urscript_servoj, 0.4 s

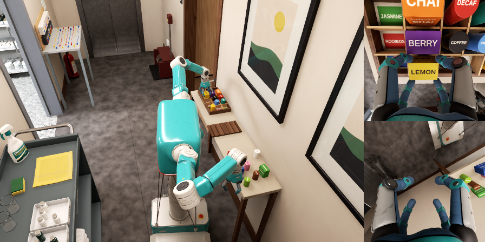R joints 79 116 -56 132 121 -95 15, 263 -410 1130, 0 -1 -100, 91 41 0, 59, tips 0 -36 123, 36 0 123, 0 36 123, -36 0 123. L joints 43 117 -82 88 -55 49 -62, 268 708 936, 14 1 -99, 84 -54 11, 63, tips 0 38 123, 38 0 123, 0 -38 123, -38 0 124. Torso joints 459. Base. Camera -21 -1240 2276, 3 76 -65, 100 -4 -1
servoj([1.3852, 2.0311, -0.9701, 2.3121, 2.1053, -1.6538, 0.2576]) # right
rq_move(135) # right
set_thumb([0.000, -0.036, 0.123]) # right
set_index([0.036, 0.000, 0.123]) # right
set_middle([0.000, 0.036, 0.123]) # right
set_ring([-0.036, 0.000, 0.123]) # right
servoj([0.7424, 2.0416, -1.4326, 1.5419, -0.9583, 0.8623, -1.0736]) # left
rq_move(128) # left
set_thumb([0.000, 0.038, 0.123]) # left
set_index([0.038, 0.000, 0.123]) # left
set_middle([0.000, -0.038, 0.123]) # left
set_ring([-0.038, 0.000, 0.124]) # left
set_torso([0.459])
set_base([0.000, 0.000, 0.0000])

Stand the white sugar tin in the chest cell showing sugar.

servoj([1.3855, 2.0293, -0.9694, 2.3119, 2.1052, -1.6547, 0.2594]) # right
rq_move(134) # right
set_thumb([0.000, -0.036, 0.122]) # right
set_index([0.037, 0.000, 0.123]) # right
set_middle([0.000, 0.037, 0.123]) # right
set_ring([-0.037, 0.000, 0.123]) # right
servoj([0.7353, 2.1408, -1.2701, 1.8305, -1.1195, 0.9023, -0.6105]) # left
rq_move(147) # left
set_thumb([0.000, 0.033, 0.123]) # left
set_index([0.033, 0.000, 0.123]) # left
set_middle([0.000, -0.033, 0.123]) # left
set_ring([-0.033, 0.000, 0.123]) # left
set_base([0.000, 0.000, -0.0001])
